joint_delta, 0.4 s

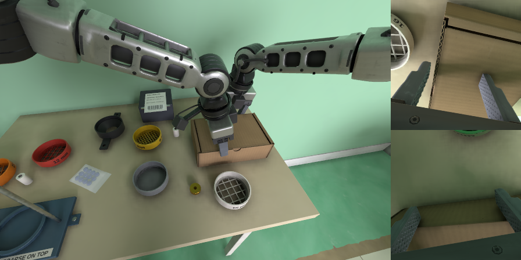R joints 100 21 -116 72 -71 61 34, 557 -88 58, 10 18 -98, 20 -97 -16, 100. L joints 108 7 -115 95 102 -55 3, 423 -60 81, 12 -20 -97, 98 19 8, 66. Torso joints 351. Base. Head 1 45. Camera 121 2 426, 70 1 -71, 2 -100 0

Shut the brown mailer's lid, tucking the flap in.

R500500500499500500499500 L497499499500499501500499 B500500500 E501500
